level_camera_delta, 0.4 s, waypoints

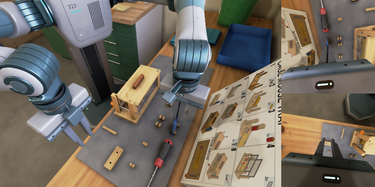R -197 412 198, 0 100 0, 50 0 86, 27. L 101 464 288, 0 100 0, -86 0 51, 4. Base. Camera 1362, -5 75 66, 100 7 0

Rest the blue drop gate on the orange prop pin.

R500500500500500500500 L460395516500537500496 B500500500
